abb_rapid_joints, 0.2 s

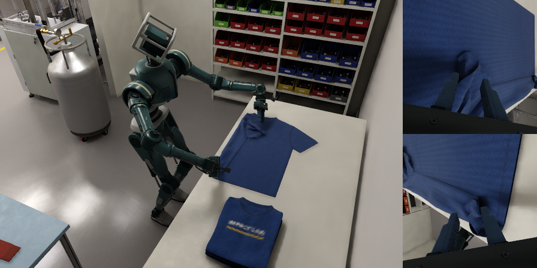R joints 78 48 -107 69 142 -56 160, 524 -221 866, 0 68 -73, 27 -70 -66, 35. L joints 44 30 -18 53 76 -80 162, 606 281 872, 27 -64 -72, -28 -76 58, 35. Torso joints 427. Base. Camera 1021 -1417 2156, -35 70 -63, 90 43 -3
T_ROB_R: MoveAbsJ [78.4,47.6,-107.1,68.8,141.7,-56.0,160.1], vmax, fine, tool0;
T_ROB_R: g_MoveTo 34.8;
T_ROB_L: MoveAbsJ [43.6,30.0,-18.0,53.4,76.3,-80.2,162.1], vmax, fine, tool0;
T_ROB_L: g_MoveTo 35.0;
Set_torso [426.9];
Set_base [0.0,0.0,0.0];

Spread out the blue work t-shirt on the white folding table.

T_ROB_R: MoveAbsJ [80.1,49.3,-106.8,69.8,141.3,-57.9,161.0], vmax, fine, tool0;
T_ROB_L: MoveAbsJ [43.5,31.6,-17.2,55.9,76.9,-82.1,163.6], vmax, fine, tool0;
Set_base [0.1,0.0,0.0];
